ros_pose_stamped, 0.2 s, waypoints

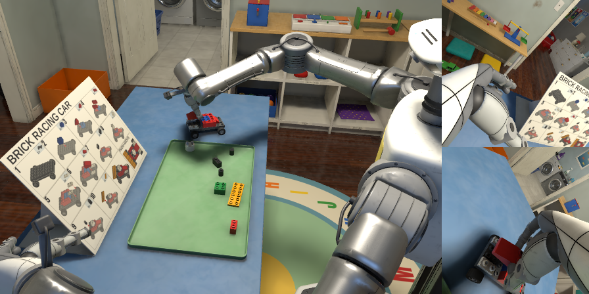R 744 -141 833, -20 -21 -96, 73 -68 0, 14, tips 16 30 122, 18 72 124, 7 48 68, -11 46 60. L 537 579 995, 47 -79 -40, -77 -59 26, 104, tips 9 10 133, 25 -112 135, 6 -113 135, -11 -113 131. Camera 88 778 1459, 43 -71 -56, -85 -53 2
right_pose: {position: {x: 0.7439, y: -0.1409, z: 0.8334}, orientation: {x: 0.907, y: 0.393, z: -0.136, w: 0.059}}
right_gripper: {position: 0.0142}
right_thumb: {thumb_x: 0.0162, thumb_y: 0.0297, thumb_z: 0.1223}
right_index: {index_x: 0.0178, index_y: 0.0723, index_z: 0.1235}
right_middle: {middle_x: 0.0072, middle_y: 0.0479, middle_z: 0.0682}
right_ring: {ring_x: -0.0108, ring_y: 0.0462, ring_z: 0.0603}
left_pose: {position: {x: 0.5368, y: 0.5787, z: 0.9949}, orientation: {x: 0.778, y: -0.307, z: 0.433, w: 0.336}}
left_gripper: {position: 0.1037}
left_thumb: {thumb_x: 0.0088, thumb_y: 0.0099, thumb_z: 0.1331}
left_index: {index_x: 0.0249, index_y: -0.1125, index_z: 0.1348}
left_middle: {middle_x: 0.0065, middle_y: -0.1126, middle_z: 0.1353}
left_ring: {ring_x: -0.0114, ring_y: -0.1132, ring_z: 0.1313}

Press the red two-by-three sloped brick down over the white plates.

right_pose: {position: {x: 0.7445, y: -0.1408, z: 0.8326}, orientation: {x: 0.908, y: 0.390, z: -0.138, w: 0.061}}
right_gripper: {position: 0.0003}
right_thumb: {thumb_x: 0.0172, thumb_y: 0.0388, thumb_z: 0.1202}
right_index: {index_x: 0.0194, index_y: 0.0640, index_z: 0.1207}
right_middle: {middle_x: 0.0072, middle_y: 0.0480, middle_z: 0.0682}
right_ring: {ring_x: -0.0107, ring_y: 0.0454, ring_z: 0.0607}
left_pose: {position: {x: 0.5369, y: 0.5786, z: 0.9951}, orientation: {x: 0.778, y: -0.307, z: 0.433, w: 0.336}}
